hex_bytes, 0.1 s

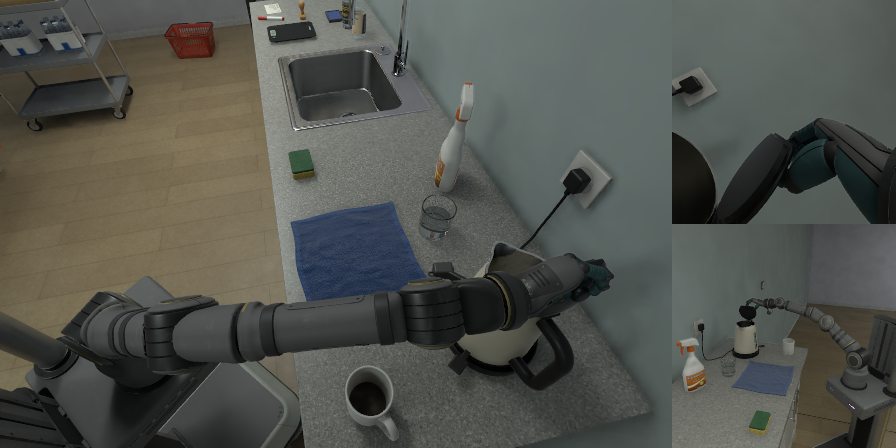R 295 406 202, 74 67 5, 64 -72 25, 11, tips 14 28 104, 17 49 104, 3 54 105. Camera 700, -3 78 62, 100 4 0

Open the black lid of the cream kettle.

7E87F780480683B838FFF800800800800800800800800800
